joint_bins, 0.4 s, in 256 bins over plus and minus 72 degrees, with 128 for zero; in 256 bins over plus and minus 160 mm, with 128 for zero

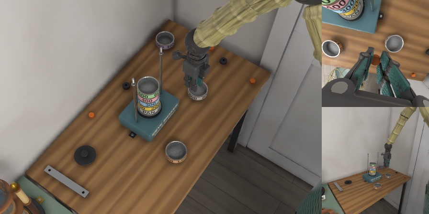R joints 149 12 -18 119 -3 -28 3, 601 -432 198, 0 -1 -100, -37 -93 1, 18. Torso joints 609. Camera 444 425 1458, 16 -49 -86, -95 -32 0

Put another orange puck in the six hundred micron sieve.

127 120 139 119 131 118 132 24 128
